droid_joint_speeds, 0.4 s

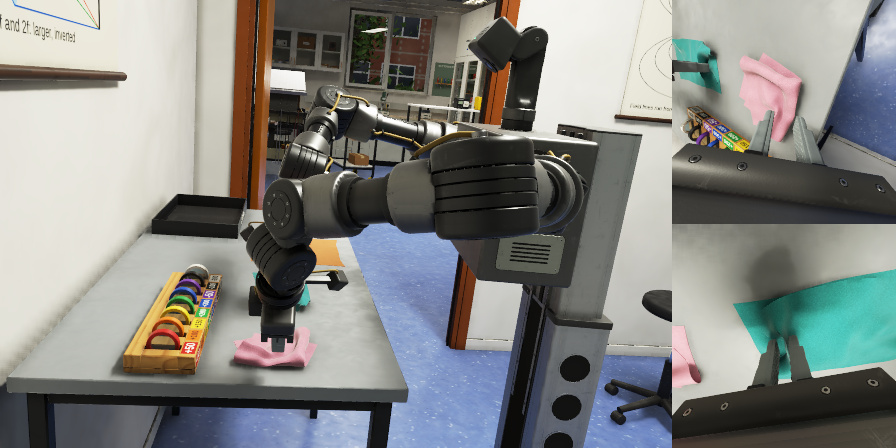R joints 105 -9 -118 86 -61 17 -6, 495 32 21, 0 0 -100, 19 -98 0, 14. L joints 111 63 -123 110 -47 25 -34, 475 319 70, 3 -55 -84, -6 83 -55, 27. Torso joints 690. Base. Camera 406 1113 464, -1 -97 -25, -100 -1 9

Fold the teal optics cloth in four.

[0.01, -0.05, 0.02, -0.05, -0.02, 0.03, 0.01, 0.53, 0.00, 0.00, 0.00, 0.00, 0.00, 0.00, 0.00, 0.76, 0.000, 0.000, 0.000, 0.000]
